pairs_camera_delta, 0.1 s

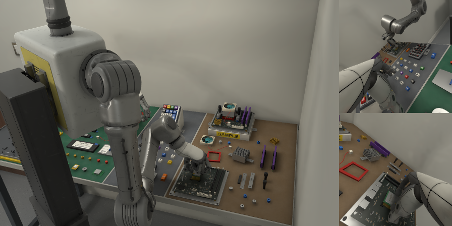R 106 233 1245, 8 86 50, 93 11 -34, 14, tips 16 30 122, 18 72 124, 7 48 68, -11 46 60. L -161 7 1484, 8 86 51, -76 -28 59, 104, tips 9 10 133, 25 -112 135, 7 -113 135, -11 -113 131. Base. Camera 880, -7 -86 -51

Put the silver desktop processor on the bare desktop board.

R: position x=+0 y=+6 z=+2 rotation rx=-0.1 ry=+0.0 rz=-0.1 grip=-14 thumb thumb_x=+0 thumb_y=+13 thumb_z=-4 index index_x=+2 index_y=-13 index_z=-5 middle middle_x=+0 middle_y=-1 middle_z=+0 ring ring_x=+0 ring_y=+0 ring_z=+0 | L: position x=+0 y=+0 z=+0 | base forward=+0 left=+0 turn_left=+0.0
